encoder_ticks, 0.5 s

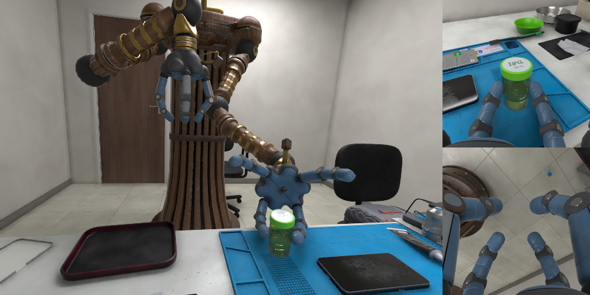R joints 30 60 -70 104 62 -114 148, 660 -83 248, 0 0 -100, 7 -100 0, 57, tips 0 -38 179, 38 0 179, 0 38 179, -38 0 179. L joints -43 45 94 66 46 -55 26, 934 112 72, 90 -41 -14, -20 -69 70, 162, tips 0 141 158, 140 0 161, 0 -40 189, -40 0 189. Torso joints 372. Camera 1278 -73 271, -97 17 -18, 16 99 6
2392,2727,1248,3226,2752,756,3732,57,0,-38,179,38,0,179,0,38,179,-38,0,179,1556,2558,3118,2794,2570,1417,2345,162,0,141,158,140,0,161,0,-40,189,-40,0,189,372

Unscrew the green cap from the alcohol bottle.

2322,2803,1210,3114,2800,835,3838,57,0,-38,179,38,0,179,0,38,179,-39,0,179,1435,2540,3178,2921,2593,1397,2394,147,0,142,158,140,0,161,-6,-31,187,-31,-6,187,371
